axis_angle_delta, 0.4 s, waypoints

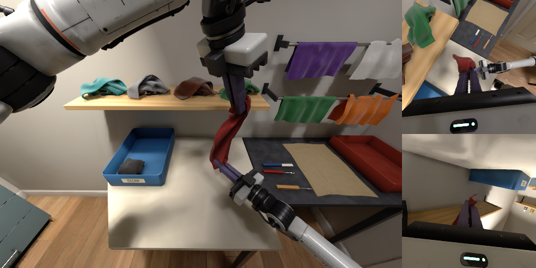R 524 -72 144, 78 63 0, -63 78 -1, 4. L 481 -100 414, 25 -34 -91, -80 -60 1, 6. Base. Head 0 38. Camera 156 0 575, 79 0 -61, 0 -100 0

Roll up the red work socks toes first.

right position: 0.0 0.0 0.0; rotation: 0.76 0.65 0.00 9.9; gripper: 0.4
left position: 0.2 -0.2 0.0; rotation: 0.84 -0.54 -0.06 0.1; gripper: 0.4
